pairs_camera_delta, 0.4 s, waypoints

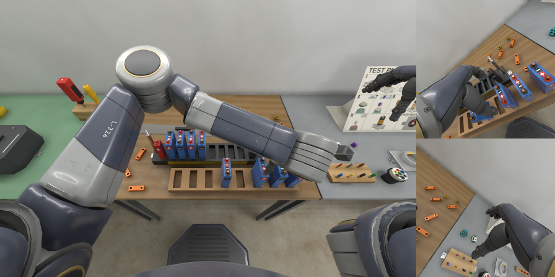R 494 -105 447, 1 58 81, -1 -81 58, 96, tips 15 -12 123, 21 106 124, 4 106 125, -13 107 122, -28 104 102. L 174 57 488, 0 58 81, 0 81 -58, 82, tips 15 2 124, 24 -95 125, 7 -95 125, -10 -40 66, -21 -40 59. Base. Head 0 54. Camera 627, 0 -58 -81

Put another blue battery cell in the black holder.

R: position x=-1 y=+0 z=+0 thumb thumb_x=+0 thumb_y=+0 thumb_z=+0 | L: position x=+13 y=+20 z=+14 rotation rx=+0.0 ry=+0.2 rz=-0.1 thumb thumb_x=+0 thumb_y=+0 thumb_z=+0 index index_x=+0 index_y=+0 index_z=+0 middle middle_x=+0 middle_y=+0 middle_z=+0 ring ring_x=+0 ring_y=+0 ring_z=+0 little little_x=+0 little_y=+0 little_z=+0 | base forward=+0 left=+0 turn_left=+0.0
